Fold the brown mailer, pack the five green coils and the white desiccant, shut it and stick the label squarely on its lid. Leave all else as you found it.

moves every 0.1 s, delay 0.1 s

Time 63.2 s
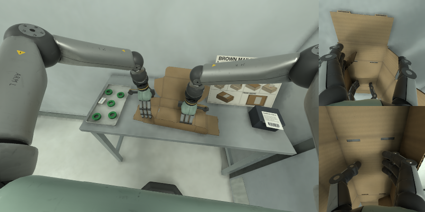C551 R536649347497600500482499402051t500464645i523532646m500533647r477532646e590539310 L487643365517598497521500598126t500576645i523426647m500426647r477426647e423536326

L501500494501501501500i500505500m500505500r500501500
L501501489501502502500i500508500m500509500
L501501485501503503500i500510500m500510500r500499500
Rt500501499i500502502 L501502484500503503500i500511500m500511500r500499500
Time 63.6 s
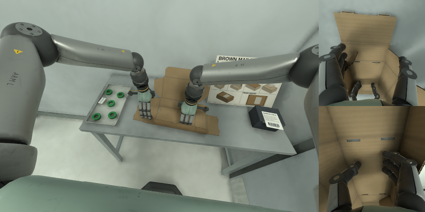C551 R536649347497600500482499402052t500465645i523532646m500534647r477532646e590539310 L486643362515599498524498597125t500578644i523434647m500435647r477427647e422534326

Rt500502499 L501503484500503502500i500511500m500511500
Ri500503502m500500501 L500502485500504502500i500510499m500511499
Rt500502500i500503503m500500501 L500502485500504503500i500510500m500511500
L501502486500504503500i500511500m500511500
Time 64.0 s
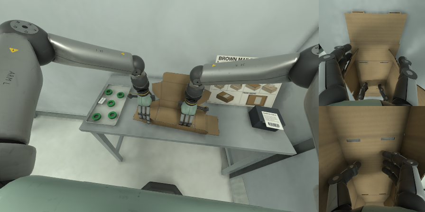C551 R536649347497600499482499402052t500465644i523533646m500534646r477532646e590539310 L486643355512599498529498596111t500577644i523447647m500448646r477426647e421533325

Rm500499500 L507501491500505502500i500511500m500511500
L513501497501506501500t500491503i500501500m500502500r500504501
Ri500503504m500499501 L517500501501505500500t500478506i500505500m500505500r500511503
Rt500503500 L518500501500504500500t500465507i500510500m500511500r500518505
